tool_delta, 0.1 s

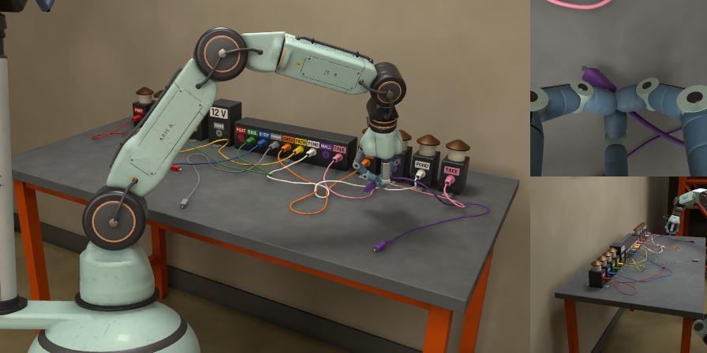R 274 508 1241, 7 97 22, 91 2 -41, 0, tips 0 -10 131, 6 1 134, -8 2 134. Base. Camera 582, 1 37 93, 100 -2 0

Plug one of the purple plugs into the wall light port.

R515498505501510526513t500513490i476489476m524489477
